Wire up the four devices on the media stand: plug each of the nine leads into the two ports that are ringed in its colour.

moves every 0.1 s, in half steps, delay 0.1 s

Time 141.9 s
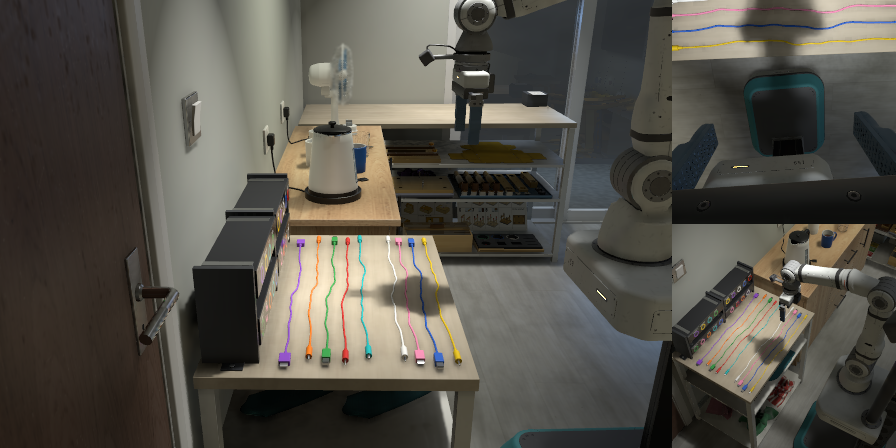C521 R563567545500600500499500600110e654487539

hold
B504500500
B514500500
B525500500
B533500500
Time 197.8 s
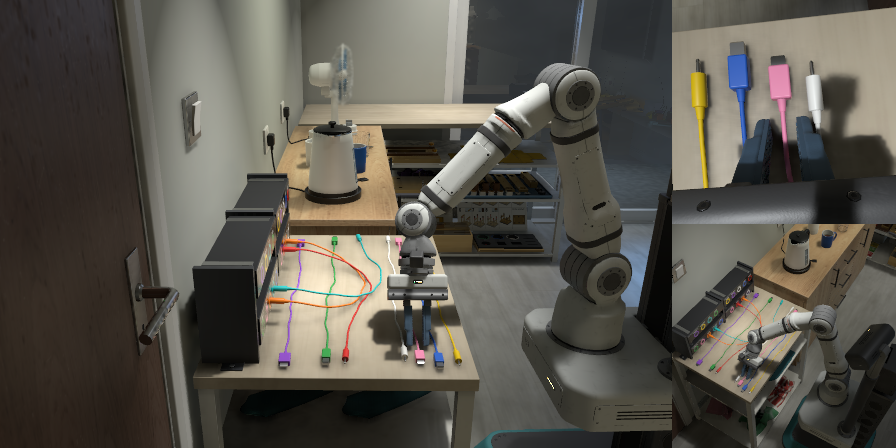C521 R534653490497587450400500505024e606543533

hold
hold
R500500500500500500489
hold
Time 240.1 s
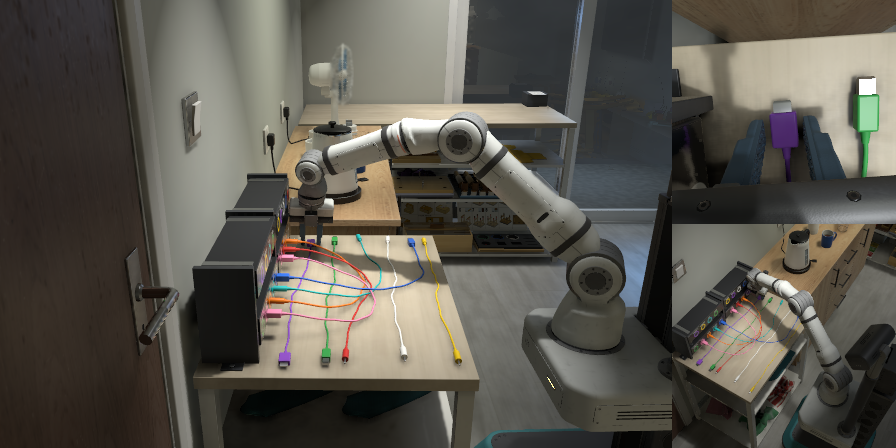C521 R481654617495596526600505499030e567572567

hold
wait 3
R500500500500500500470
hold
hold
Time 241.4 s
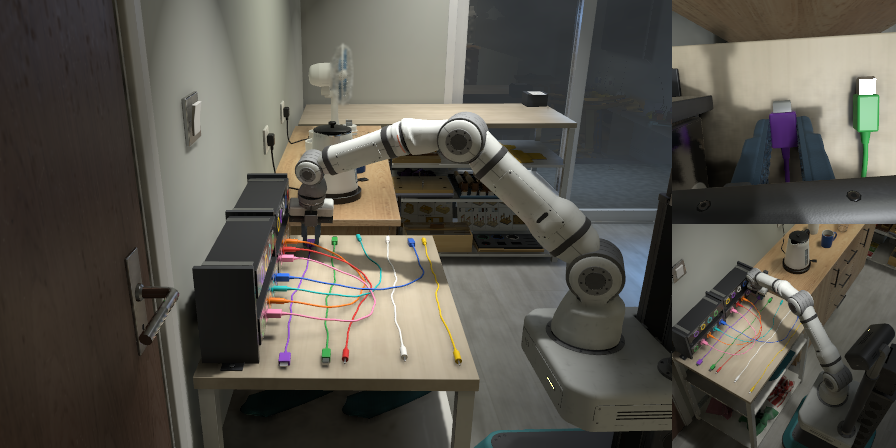C521 R481654617495597526600505500020e567572567

R514440491500472497500
R513428485500464497500
R515424481500462497500
R516426477500462500500
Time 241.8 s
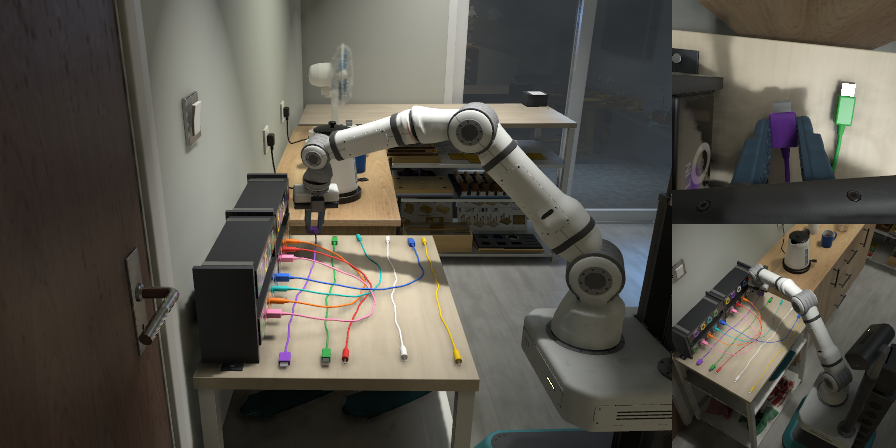C521 R484642615492597525598504519020e572566565

R516430471500462500500
R518434465501462499500
R523442459500462497500
R527448455500462497500
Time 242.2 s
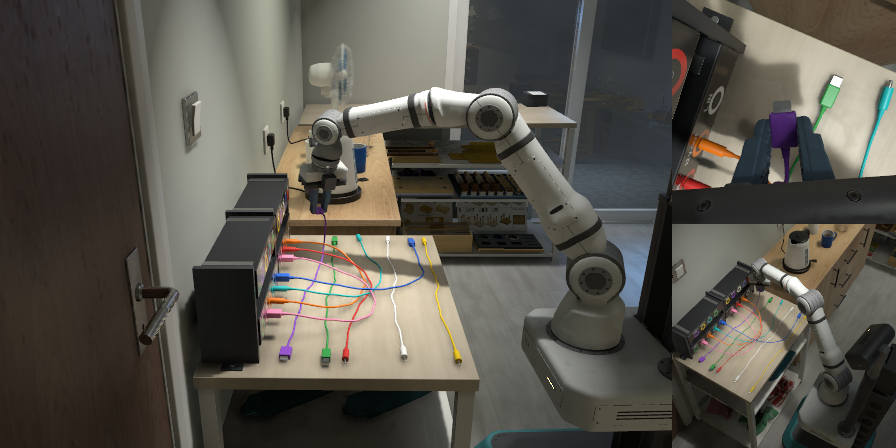C521 R487627609485596522589503546020e581558560

R528456448499462499500
R524464441500462500500
R511472440501462499500
R494478441501462499500
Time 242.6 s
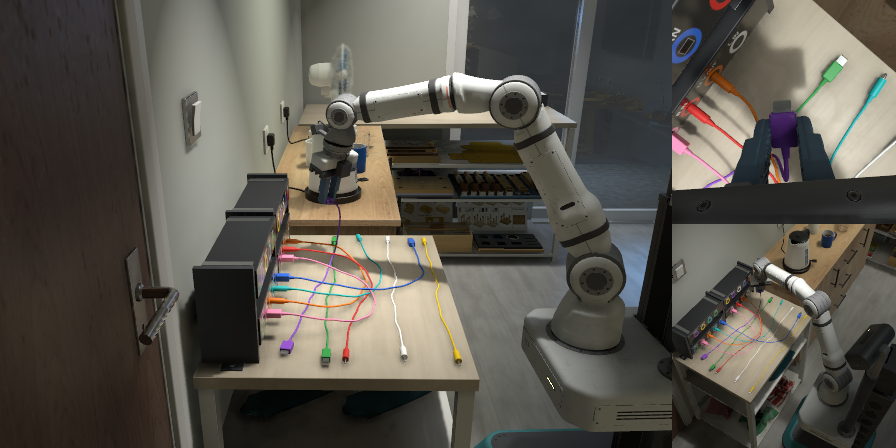C521 R493617597480597517572502569020e591551555

R474486442500462497500
R460490443499462499500
R448496445500462500500
R446502449500462500500
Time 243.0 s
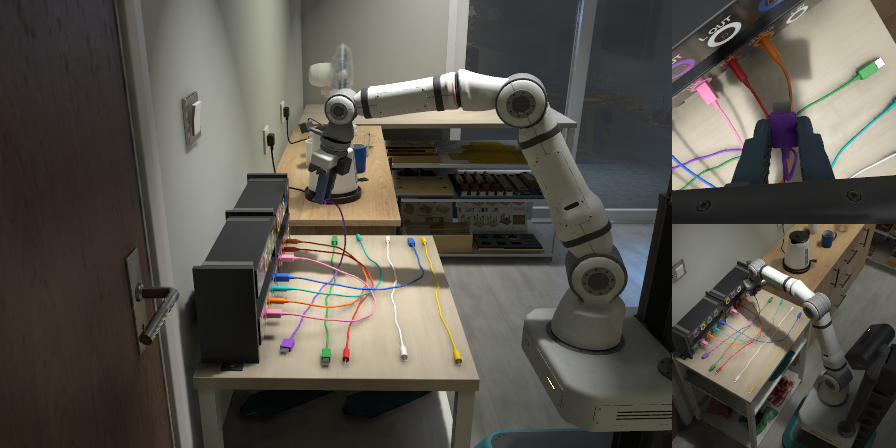C521 R488613585477597512550501587020e590551551

R451508461500462500500
R458514472501464501500
R467518483501466501500
R475518489500470500500
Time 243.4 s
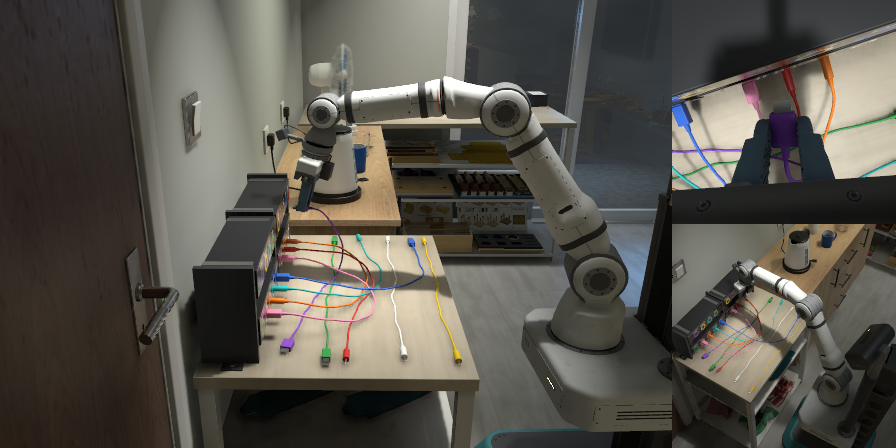C521 R477615576475597506523500597020e582555551

R481514494500476500500
R490510496500484500500
R496504499
hold
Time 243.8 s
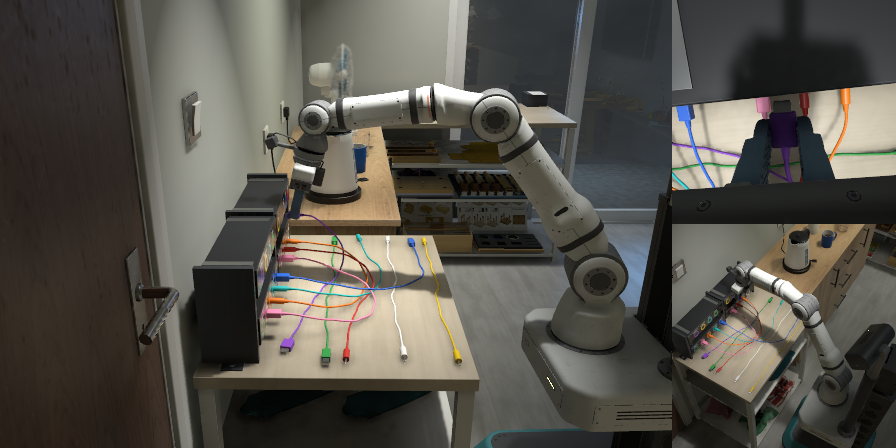C521 R473619574474597502505500600020e579558552

R500500500
hold
R499500499499498501500
R494500500496498502500
R492502500493498502500
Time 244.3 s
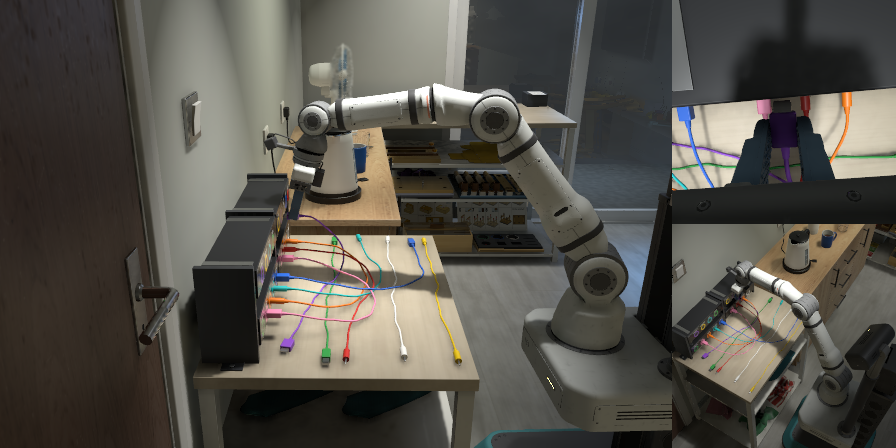C521 R473619574474597501504500600020e578558552

R489502501
R489500501
R487500499
R484500499
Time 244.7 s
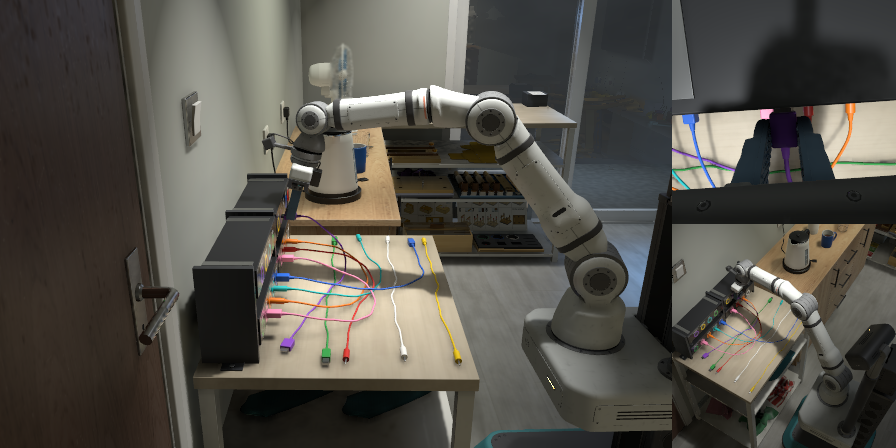C521 R471619574474596498503503600020e576560553

R480500501
R477500501
R477502501
R480500501
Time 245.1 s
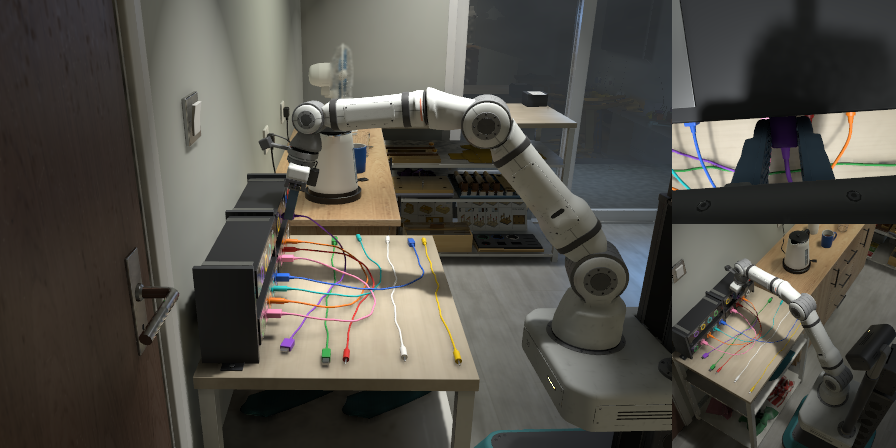C521 R470619574475597497503504600020e574562553

hold
R483500501
R489500501
R493502502
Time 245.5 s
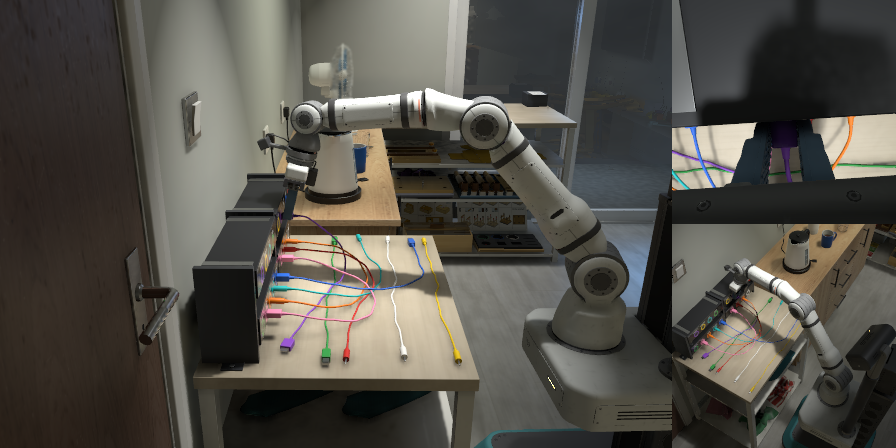C521 R469619574475597497503504600020e574562553

R497500500
R500500500
hold
hold
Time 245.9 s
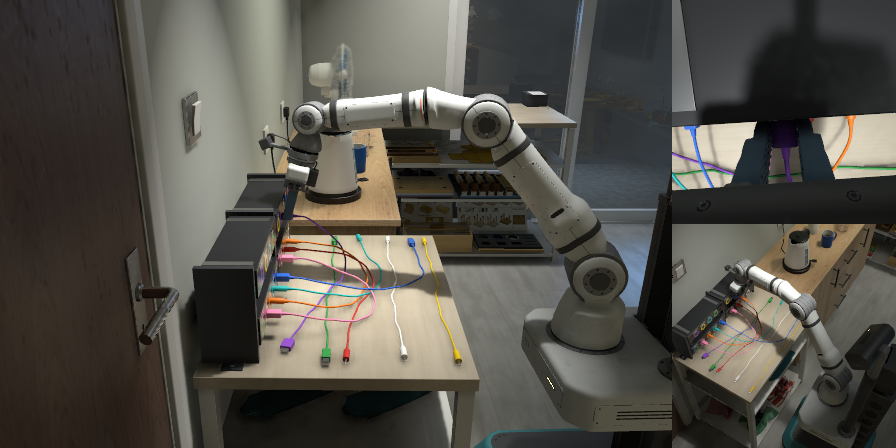C521 R469619574473596498503503600020e575561553

R500500500500500500510
hold
hold
hold
hold
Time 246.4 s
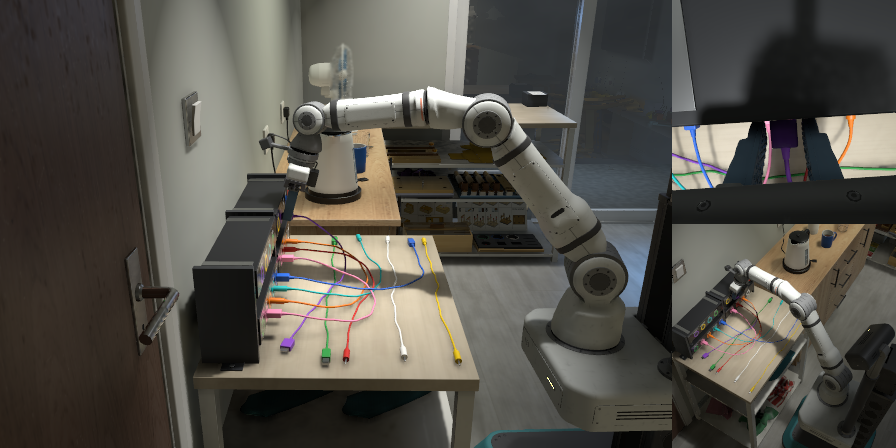C521 R469619574473596498503503600030e575561553

hold
R503496500500498500500
R508484500500496500500
R517472491500490500500
R522468469503480500500
R526474445506470500500
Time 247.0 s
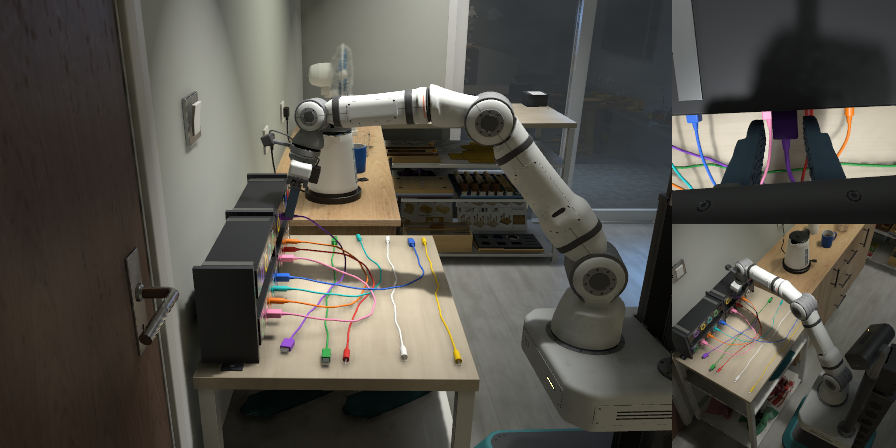C521 R471616574473596497499503600030e577559553

R523488424506466500500
R521500411504464501500
R519504407504464501500
R518504408504464501500
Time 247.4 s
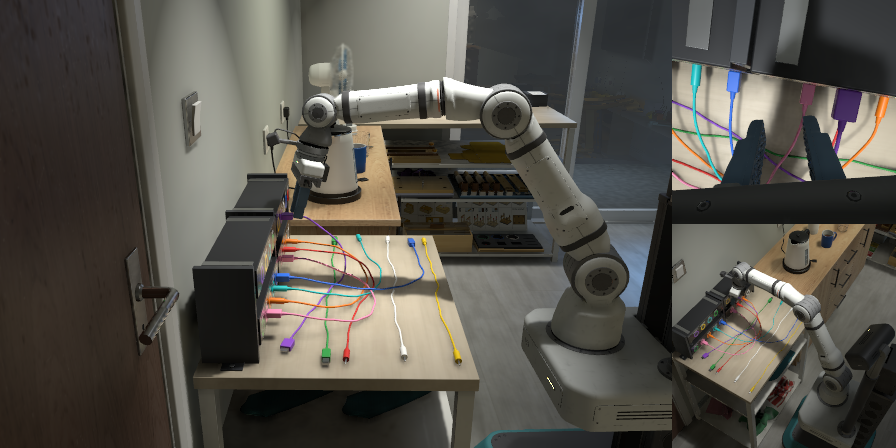C521 R476613559474596494475499597030e583554547

R517506410504464501500
R515510411506464503500
R513514414504464504500
R507518415503464503500
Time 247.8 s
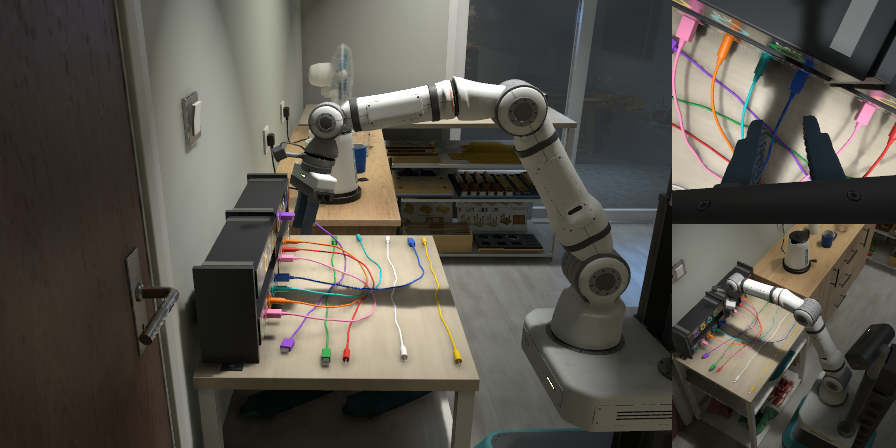C521 R479615539475596491451495587030e587552540

R503522416503464503500
R500528416503464503500
R496534421503464503500
R489540423503464503500
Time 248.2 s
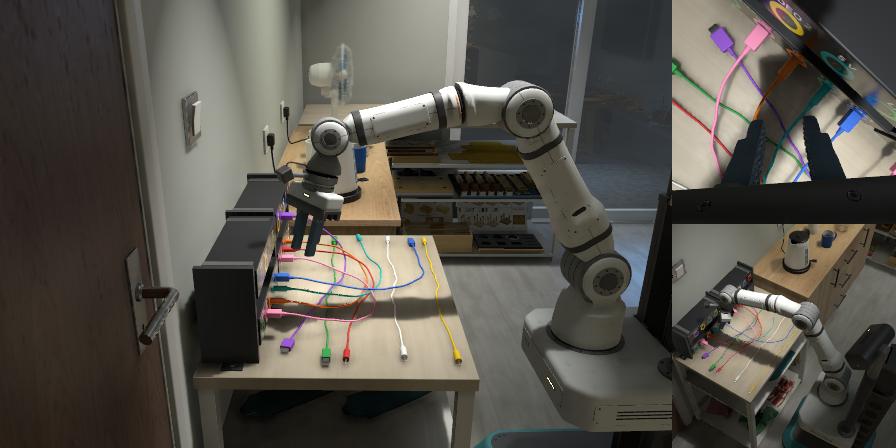C521 R480619521475596487429491570030e586552534

R483544426503464506500
R482548427503464506500
R481550429502464504500
R482552433502466504500
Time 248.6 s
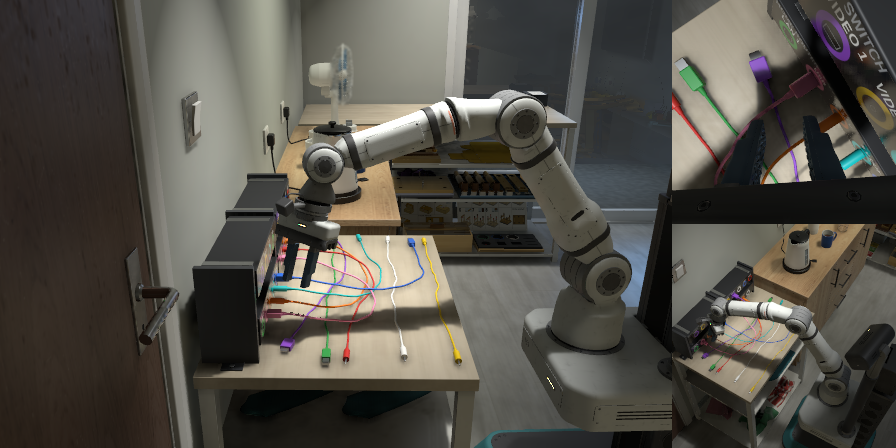C521 R476629504476596484413487548030e581556529

R485558448502474504500
R491558465500484503500
R495552485499492501500
R500540497
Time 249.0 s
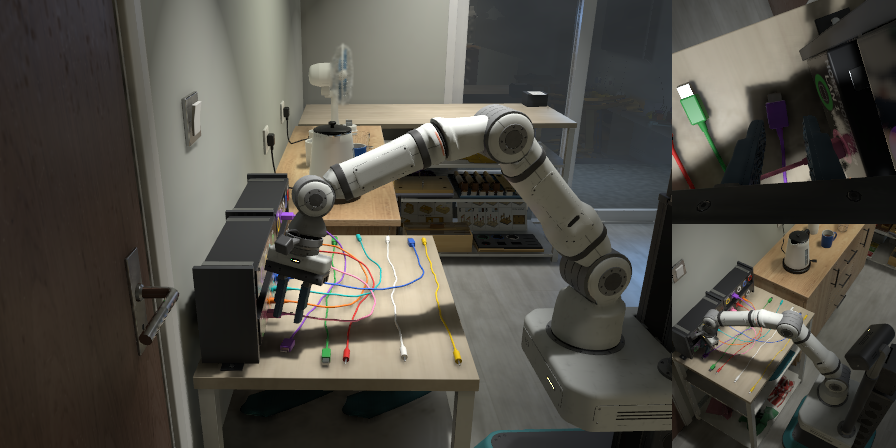C521 R473641493478596481406484530030e574562524

R501530501
R501520501
R500508500
hold
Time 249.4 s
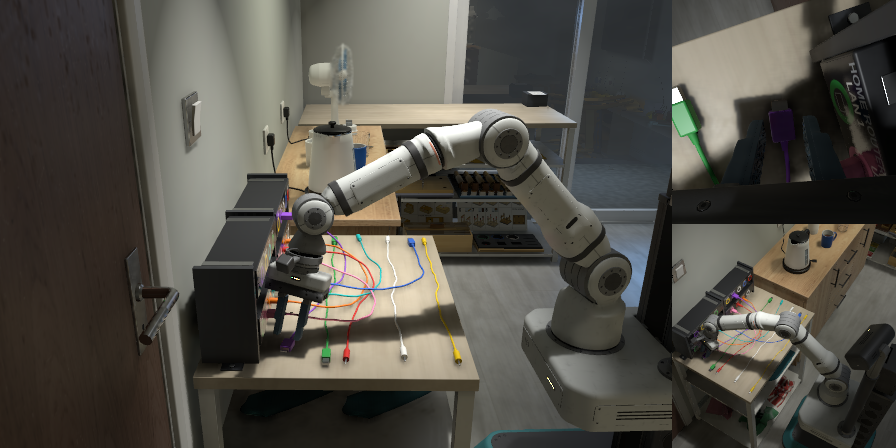C521 R473648492478595480406484529030e572563523

hold
R500500500500498500500
R500504503500496500500
R500508503500494497500
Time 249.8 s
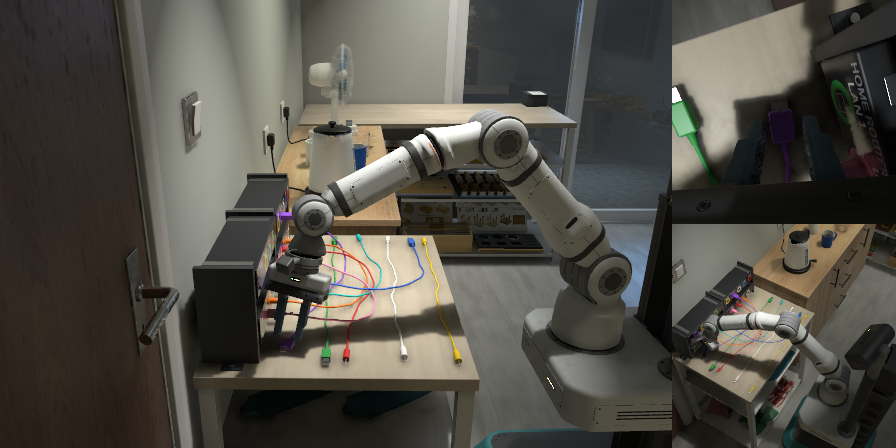C521 R473649493478595480405484528030e572563523

R500510503
R500510500
R501510501
R500510500
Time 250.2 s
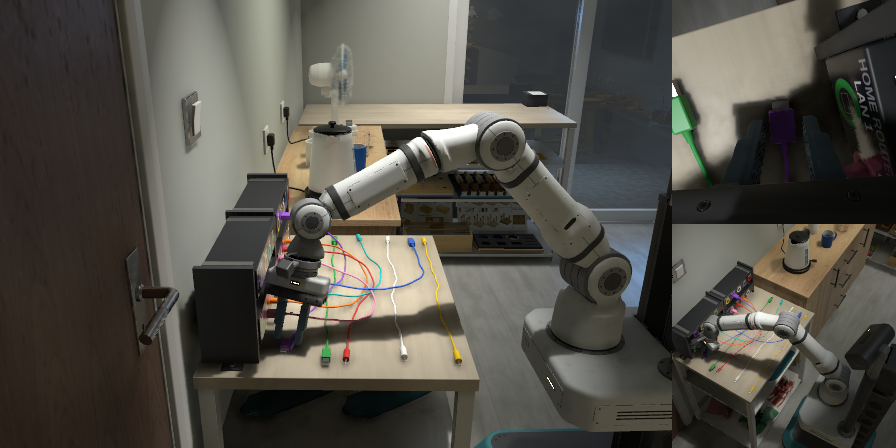C521 R473651493479596479405485526030e571564524

R500510500
R500510500
R501510501
R501510501
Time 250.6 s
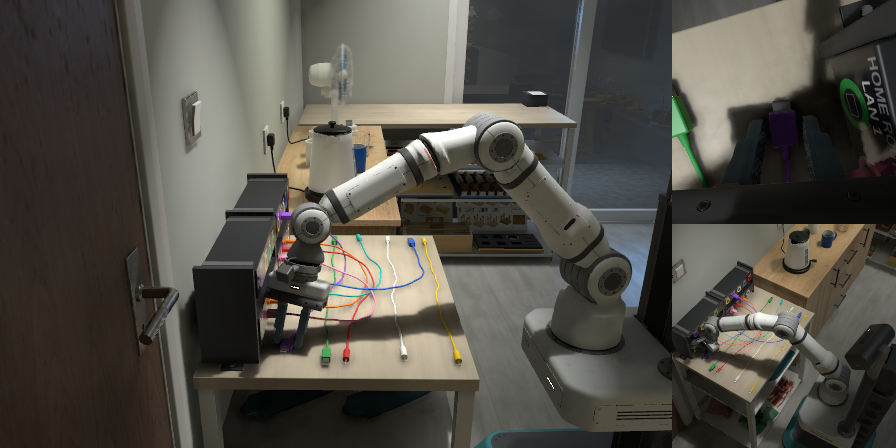C521 R473653493479596479405485526030e570565523

R500500500
hold
hold
hold
hold
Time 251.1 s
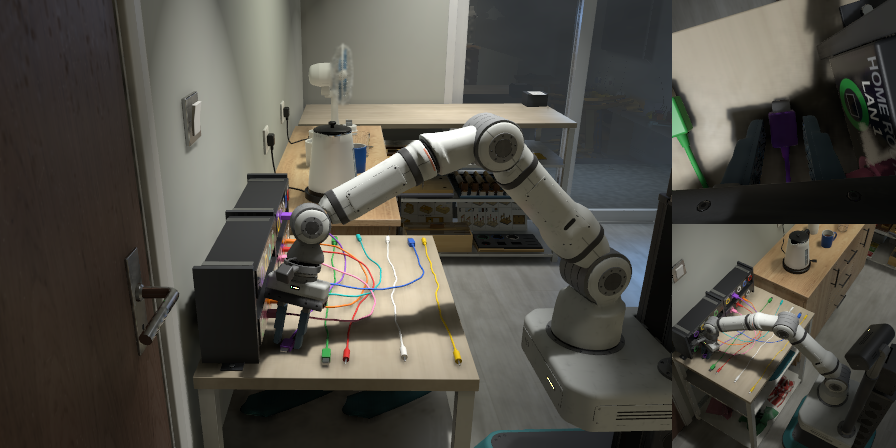C521 R473653493479596479405485526030e570565523

hold
R501500501500498500470
hold
R501500501500500500500
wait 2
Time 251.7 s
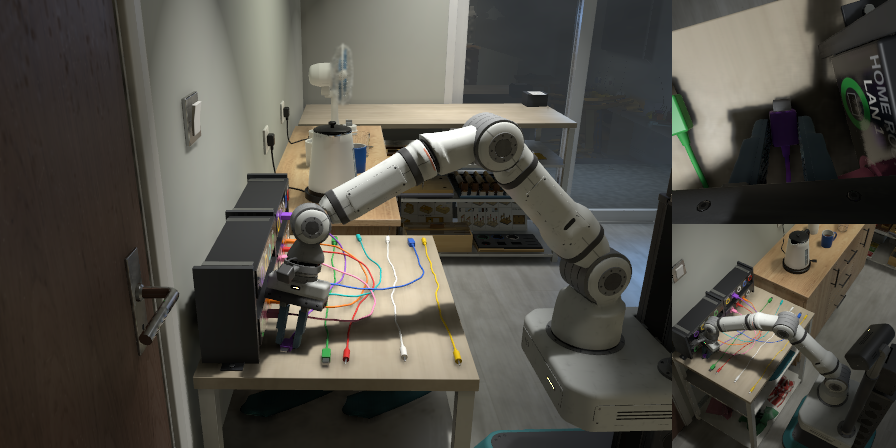C521 R473653493479596479405485526021e570565524

R499502499
R500502497
R501500490
R502496483
R503494476
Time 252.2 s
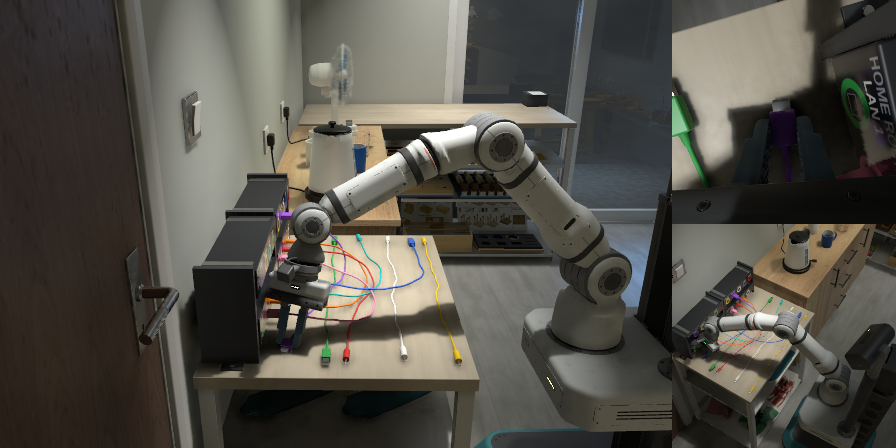C521 R473653492479596479405485526020e571565523

R506492473
R506494470
R506498470
R506504470
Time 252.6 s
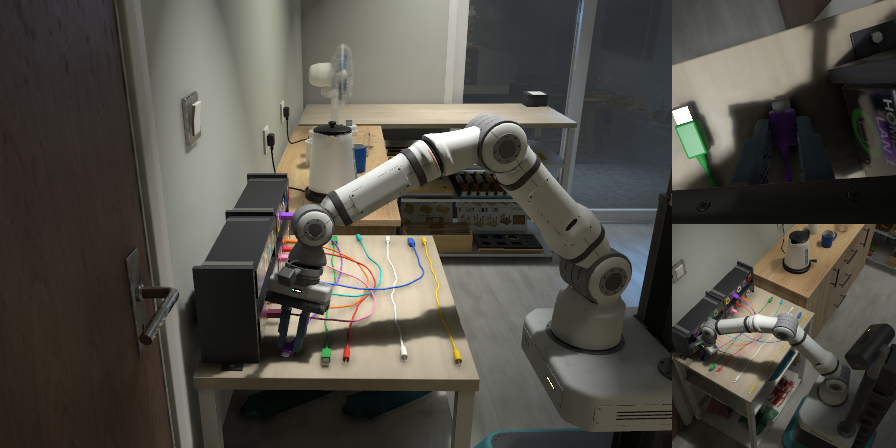C521 R474652487480596479405485526020e571565521

R504506471
R504504477
R503502484
hold
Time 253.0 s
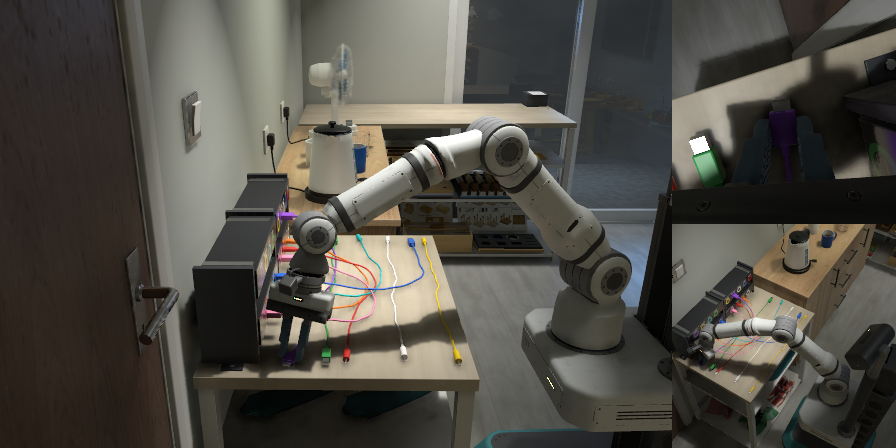C521 R475653481480596479405485526020e571566518

R500500497500500500510
hold
hold
R501500501
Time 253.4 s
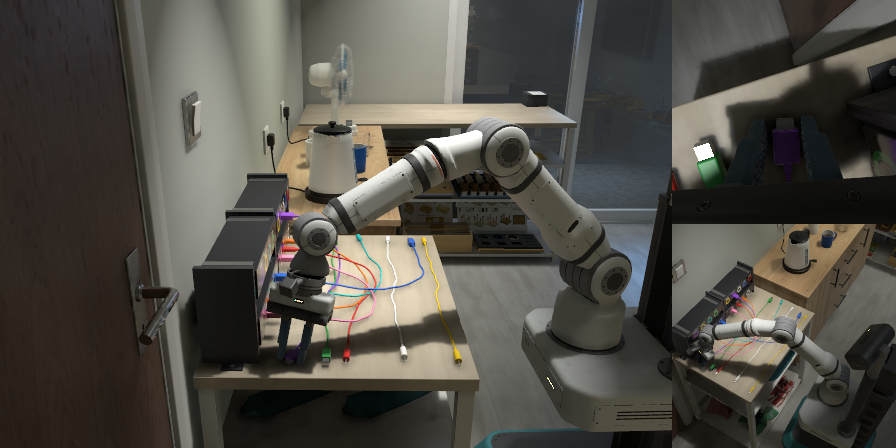C521 R475653480480596479405485526030e571566518

R501496501
R500484500
R500472500
R500470500
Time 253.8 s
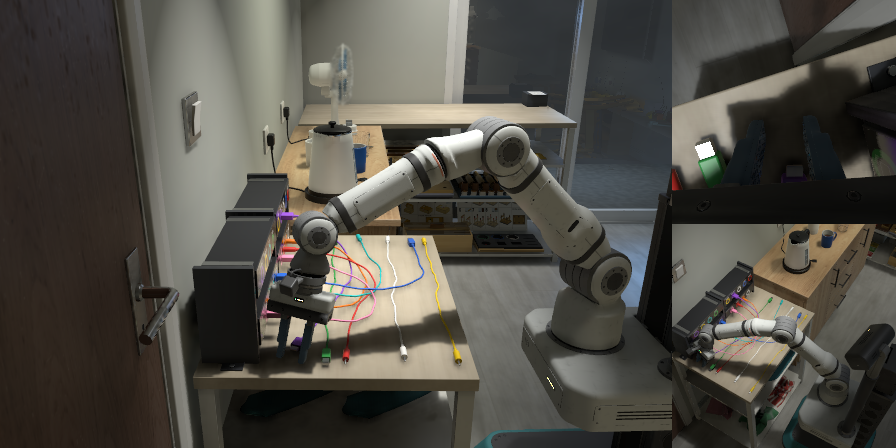C521 R475652480480596479405485526030e571565518

R500476500
R500488500
hold
hold
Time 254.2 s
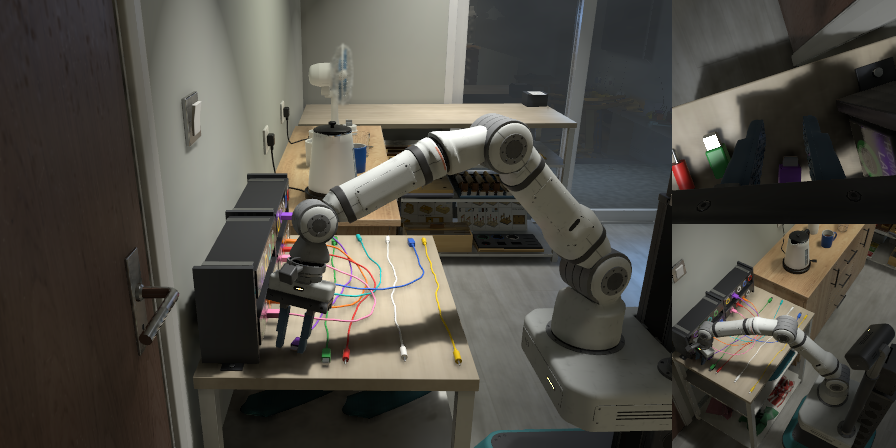C521 R475647480480596479405485526030e573564518

R500484500
R504470501500498500495
R526466507493492499500
R549474514486486495500
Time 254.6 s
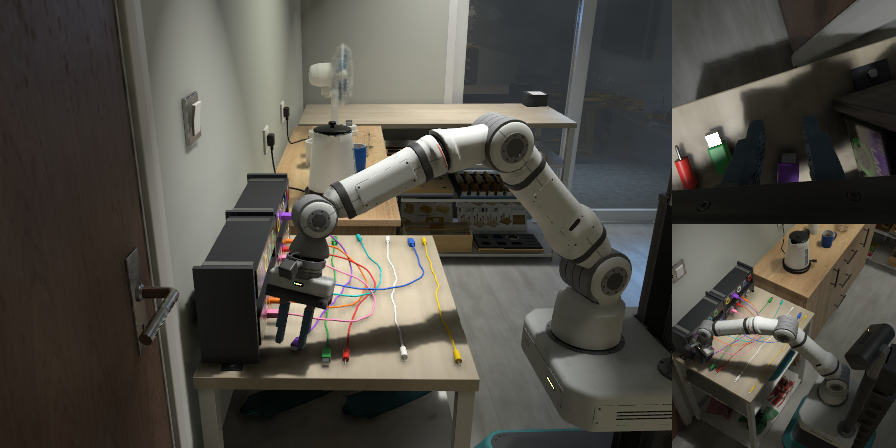C521 R475644480480596479404485525030e573563518

R564492525480482493500
R564510528477478490500
R548524519477478490500
R530530506477480490500
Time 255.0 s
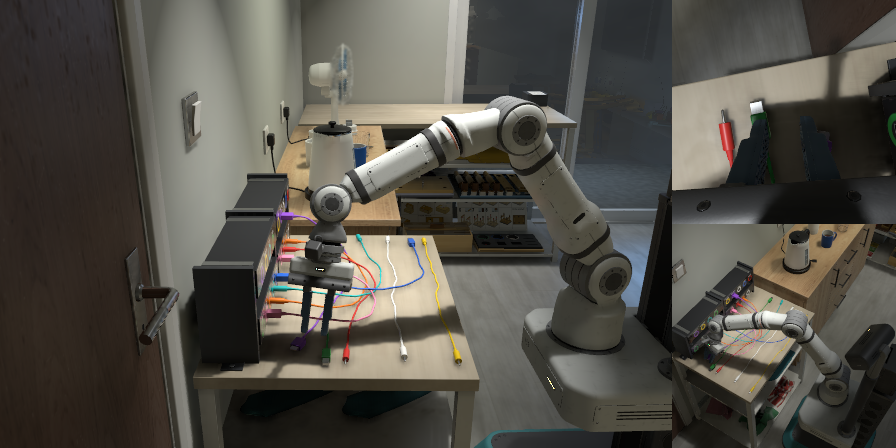C521 R487642484487592464401492514025e580557525

R515528495481484491500
R504520493487488494500
R501510493
R500504497499498499500
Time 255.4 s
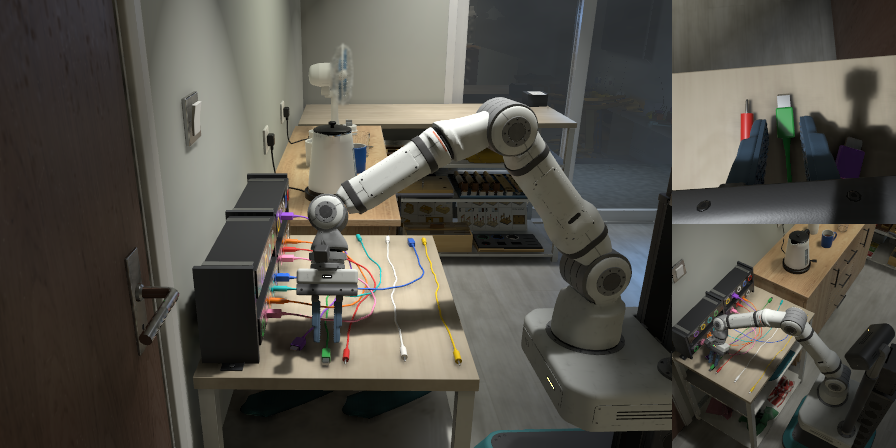C521 R491647484498587450400499502025e577559527

hold
hold
R500508497501502499500
R498516493
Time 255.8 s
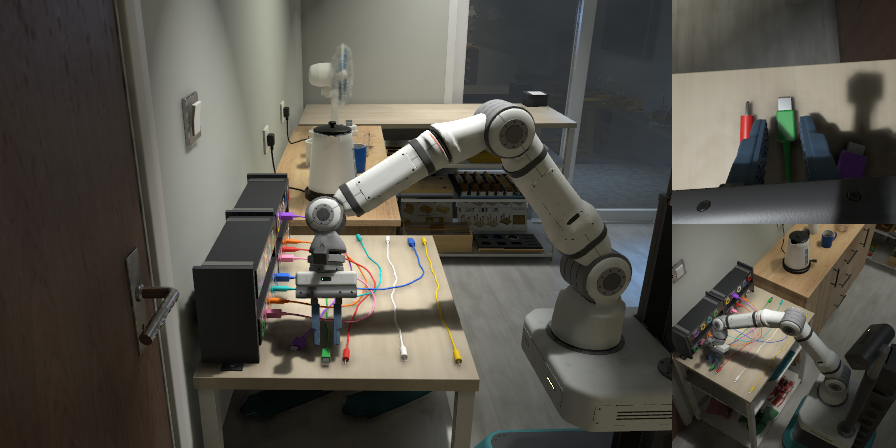C521 R491648484499587450400499502025e576559527

R498520493501502499500
R498520496500502500500
R501516499
R500512500
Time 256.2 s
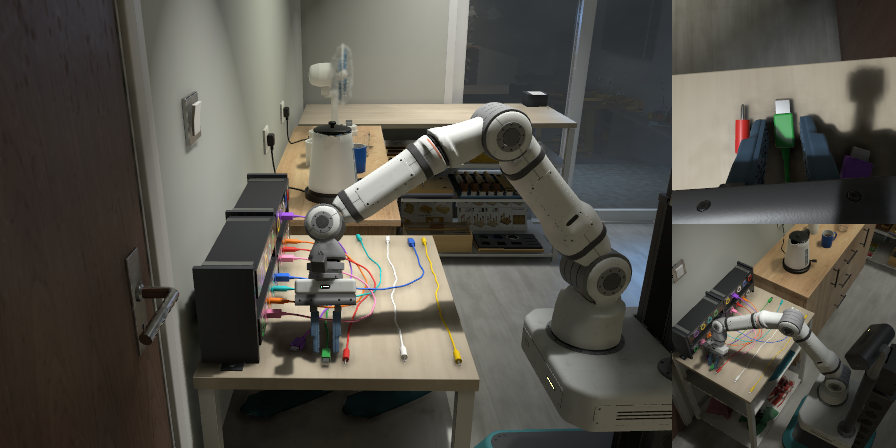C521 R491652483499587450400500503025e575561526

R500506500
hold
hold
R500500500500500500475
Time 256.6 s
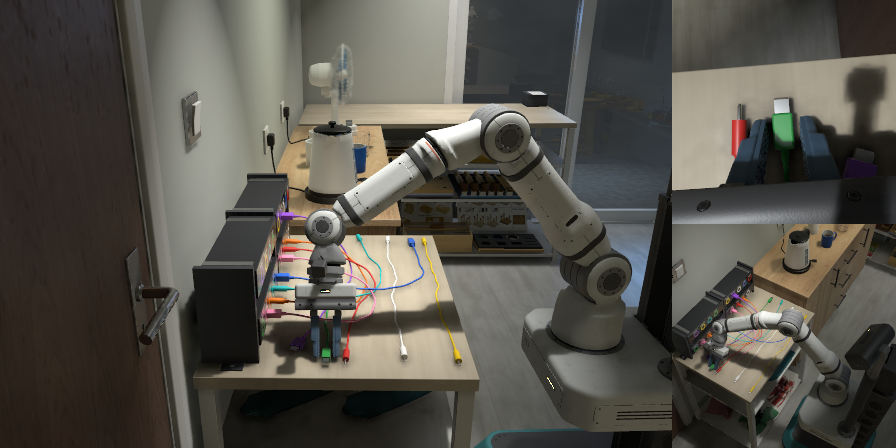C521 R491653482499587450400500503025e574561526

hold
hold
hold
hold
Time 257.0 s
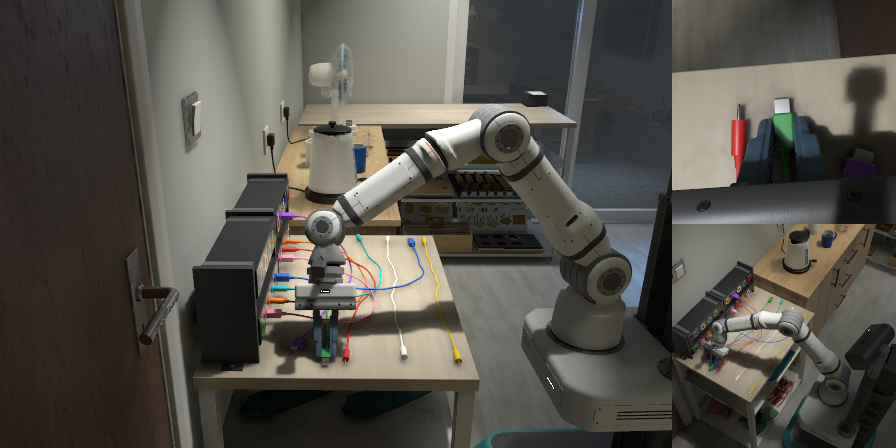C521 R491653482499587450400500503015e574561526

hold
R500492500500504500500
R500478500500510500500
R499464501500520500500
R496458502500528500500
R493458502500534500500
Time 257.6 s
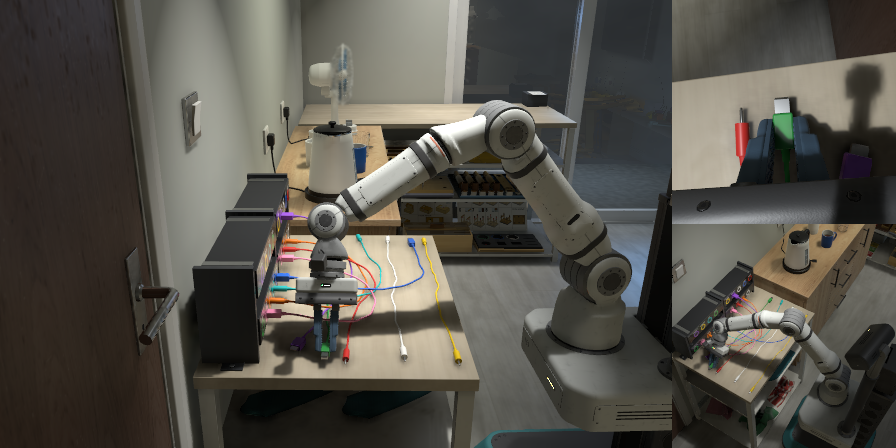C521 R491649483495587451401500511015e577559527

R492464503500536500500
R489468506500536500500
R486470506500536500500
R483474509501536501500
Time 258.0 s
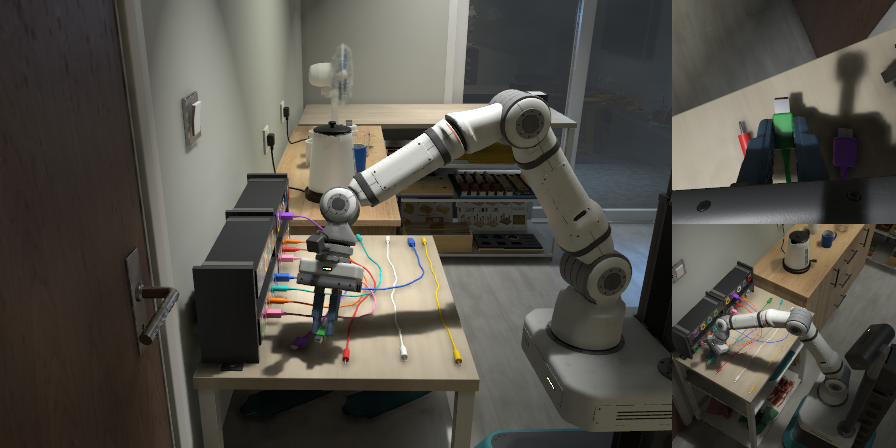C521 R489641483482587453407501536015e583554527

R481478509501536501500
R476484511499536501500
R474490511499536501500
R471498511500534500500
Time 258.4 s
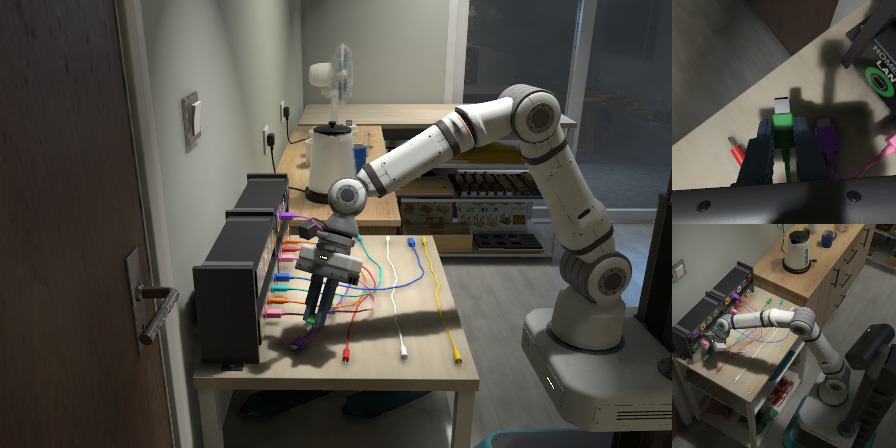C521 R484637486470587460420500560015e587552527

R471502509501534501500
R474506508501536501500
R478506507500536500500
R481508507500536500500
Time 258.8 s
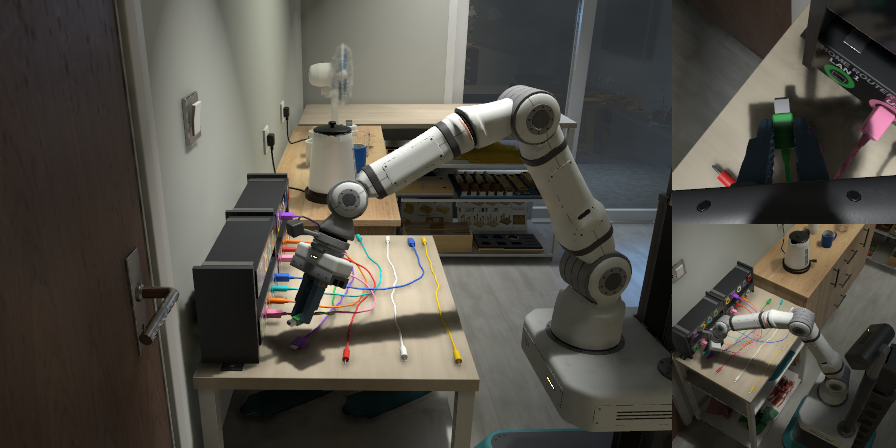C521 R479637488461587469438500579015e586553526

R482510505500536500500
R485510505499536501500
R485510505500536500500
R486508504501536501500
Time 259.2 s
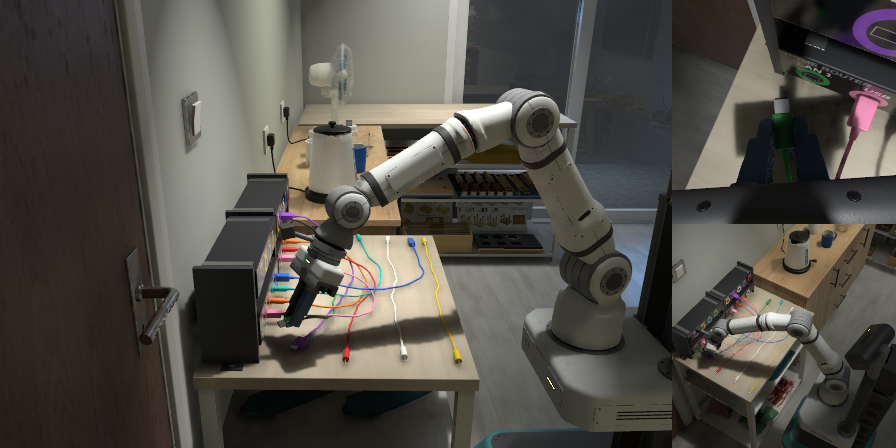C521 R475639489454587480461500592015e585554524

R489508503501536501500
R490510505500536500500
R489510503500532500500
R490508502500528500500
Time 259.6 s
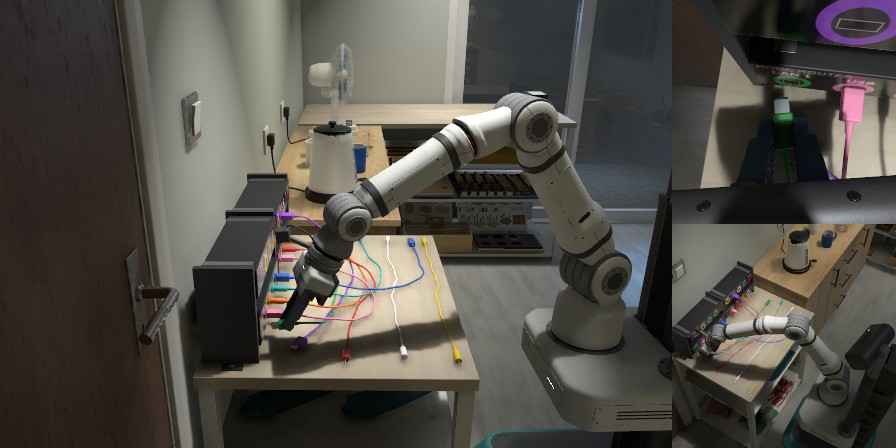C521 R472641490450587494487500599015e583556520

R494506503500522500500
R496504502500514500500
hold
hold
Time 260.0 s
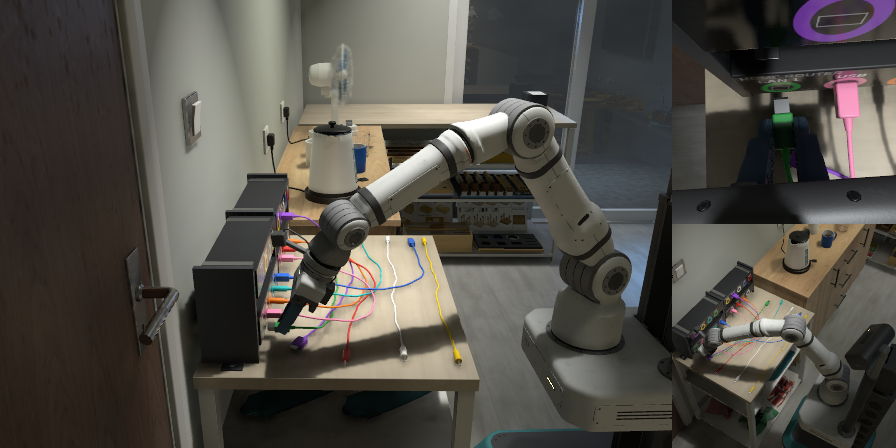C521 R470643491450587502503499600015e581558518

hold
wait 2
R497500500497500500500
R492500500
R489500501497502500500
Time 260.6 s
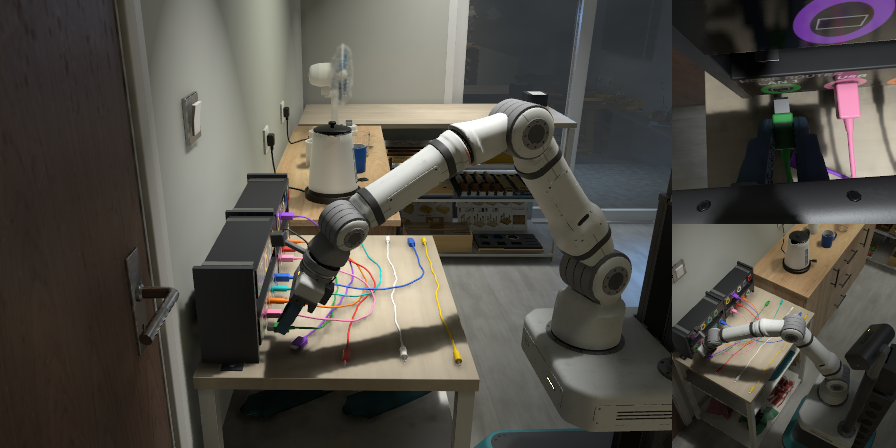C521 R470643490450587502504500600015e581558518

R490500499
R492500500
R490498502
R489500501
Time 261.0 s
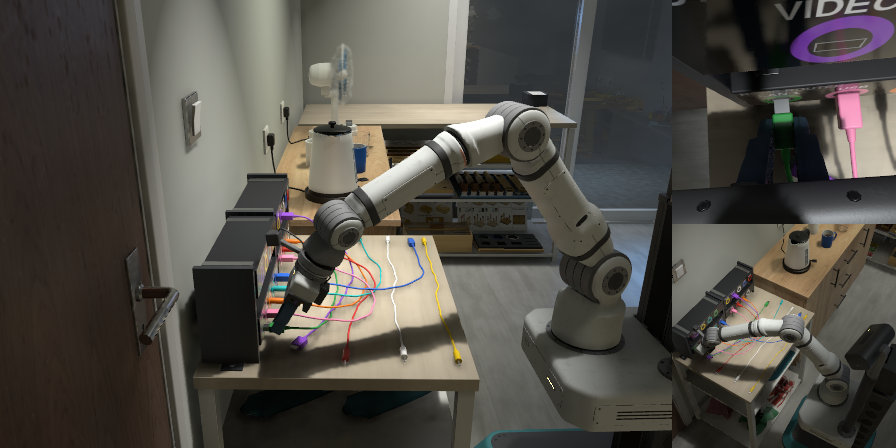C521 R468643491450587501505501600015e580559518

R487500502
R486500501
R486500501
R483500501
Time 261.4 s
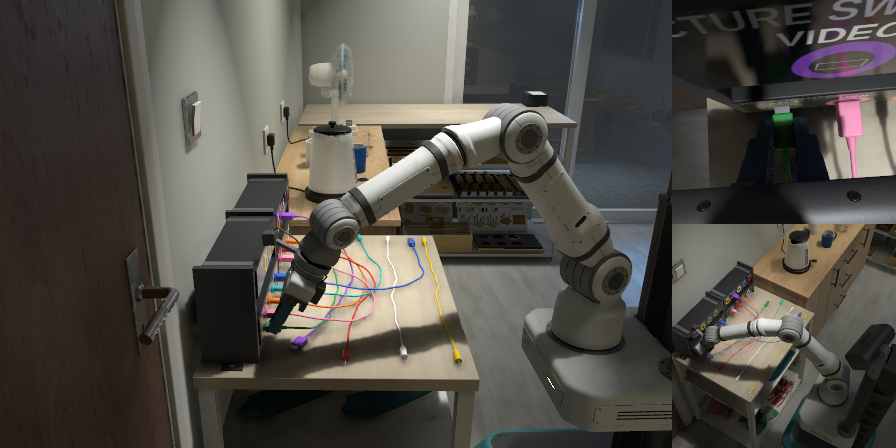C521 R466643491451587501505501600015e578560518

R480500501
R482500502
R482500502
hold
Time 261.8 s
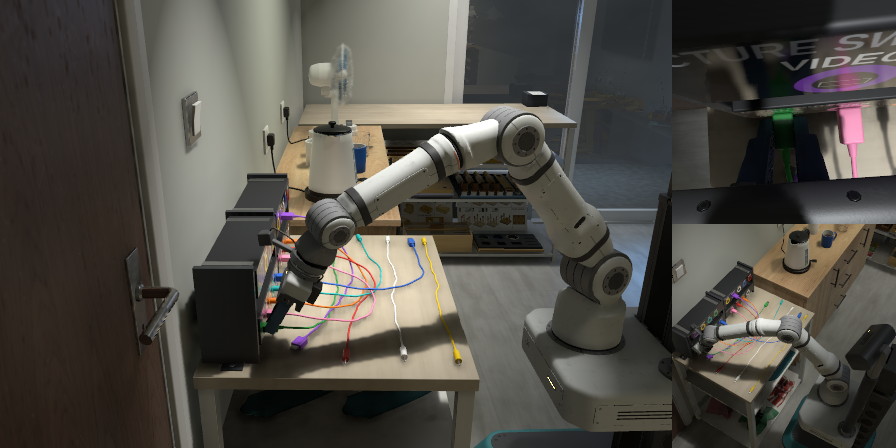C521 R465643491451587501505501600015e577561518

hold
R487500502
R490500502
R496500502
R499500501
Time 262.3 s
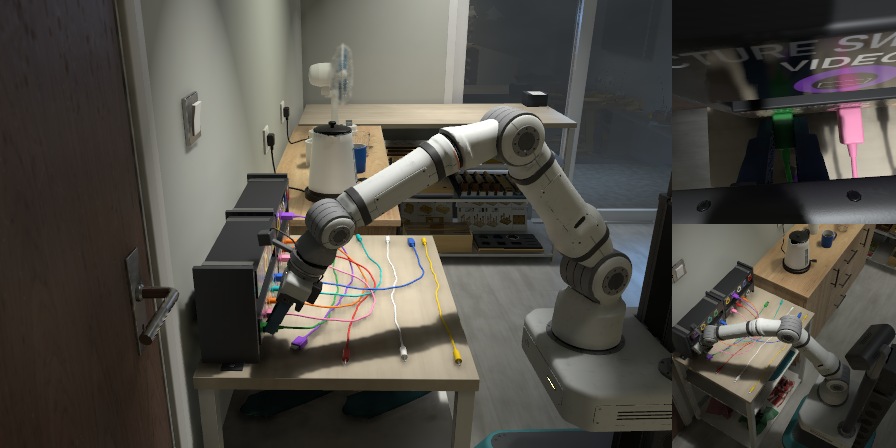C521 R465643491451587501505501600015e577561518

hold
hold
R499500501500498503510
R499500501500498503508
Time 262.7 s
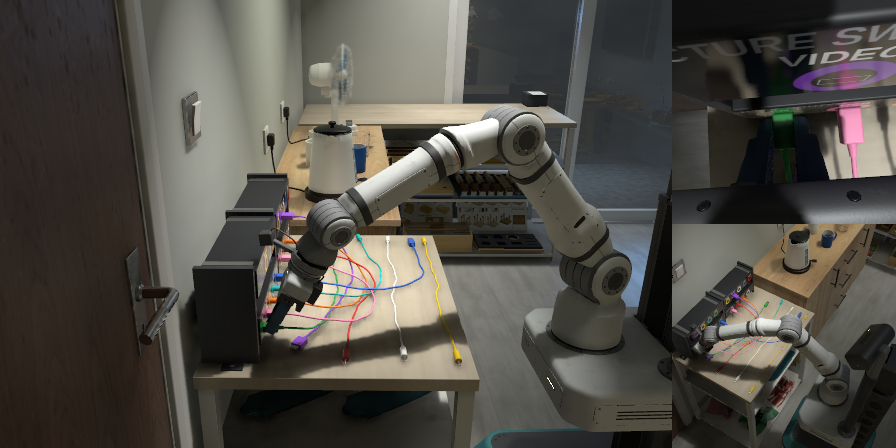C521 R465643491450587501505501600015e577560518

R499500501500500500500
hold
hold
hold
R504492498500498500500
